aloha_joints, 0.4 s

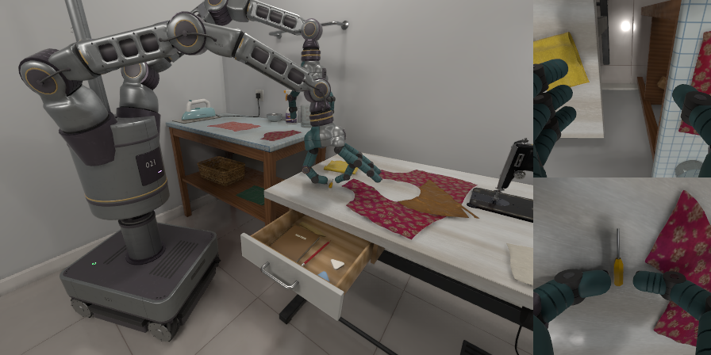R joints -20 78 -15 46 -12 49 29, 955 52 122, 23 -2 -97, 97 -10 23, 26, tips 0 -29 208, 37 164 207, 0 26 210, -37 164 207. L joints 12 44 12 69 -31 70 -19, 820 335 334, 0 0 -100, -89 45 0, 139, tips 0 86 232, 37 -82 235, 0 -82 235, -37 -82 235. Torso joints 44. Camera 943 -834 514, -25 88 -39, 96 27 -2
[0.214, 0.764, 0.216, 1.196, -0.535, 1.213, -0.336, 0.69, 0.000, 0.086, 0.232, 0.037, -0.082, 0.235, 0.000, -0.082, 0.235, -0.037, -0.082, 0.235, -0.357, 1.365, -0.270, 0.810, -0.210, 0.864, 0.506, 0.13, 0.000, -0.029, 0.208, 0.037, 0.164, 0.207, 0.000, 0.026, 0.210, -0.037, 0.164, 0.207, 0.044]

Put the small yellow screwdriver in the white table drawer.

[0.214, 0.764, 0.216, 1.196, -0.535, 1.213, -0.336, 0.69, 0.000, 0.086, 0.232, 0.037, -0.083, 0.235, 0.000, -0.083, 0.235, -0.037, -0.083, 0.235, -0.351, 1.380, -0.270, 0.799, -0.210, 0.858, 0.506, 0.13, 0.000, -0.028, 0.208, 0.037, 0.163, 0.207, 0.000, 0.026, 0.211, -0.037, 0.163, 0.207, 0.044]
